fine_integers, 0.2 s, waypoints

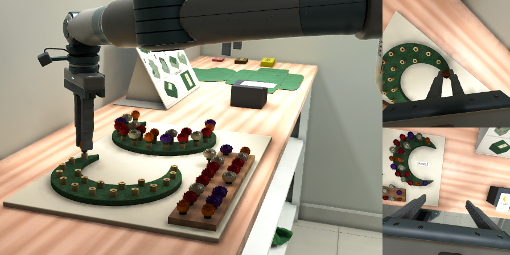R 516 -301 1103, 0 0 -100, 0 -100 0, 128. L 748 144 922, 0 0 -100, 76 -65 0, 22. Base. Camera 178 1230 1317, 27 -92 -28, -96 -29 4
51598,-30116,110267,31414,-13,-27,12800,74811,14417,92195,28569,13061,50,2163,0,0,0

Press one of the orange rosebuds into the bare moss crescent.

51571,-30125,110280,31397,-13,-37,12800,74705,14418,90961,28570,13054,60,0,-8,1,-3
